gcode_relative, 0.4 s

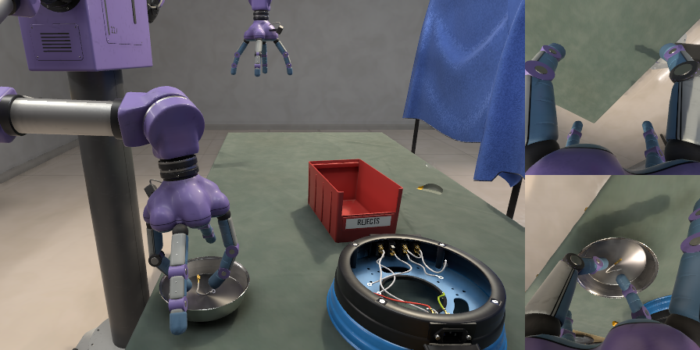R 462 -534 793, 14 -9 -99, 98 14 13, 28, tips 0 -24 179, 145 0 159, 0 23 178, -143 0 160. L 444 406 1091, 0 0 -100, 0 -100 0, 195, tips 0 110 179, 110 0 179, 0 -110 179, -110 0 179. Camera 632 -1030 1152, -12 94 -32, 99 13 0

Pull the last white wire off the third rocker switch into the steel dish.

T1 G91 G1 X0.0 Y0.0 Z0.0 A0.0 B0.0 C0.0 S23.3
T1 M100 (thumb) 0.0 1.6 0.3
T1 M100 (middle) 0.0 -1.0 -0.3
